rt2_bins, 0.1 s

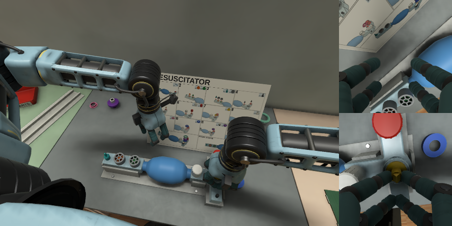R 321 -30 97, 0 0 -100, 12 -99 0, 8, tips 19 -11 130, 19 13 131, -19 6 130, -19 -6 130. L 361 201 131, 0 0 -100, -50 -86 0, 38, tips 18 27 131, 19 -27 131, -19 -27 131, -19 27 131. Base. Camera 123 33 584, 58 27 -77, 42 -91 0

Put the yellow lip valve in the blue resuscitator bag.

0 128 128 126 128 128 128 255 128 128 128 128 128 128 128 128 128 128 128 128 128 128 128 128 128 128 167 128 128 128 128 128 128 128 128 128 128 128 128 128 128 128
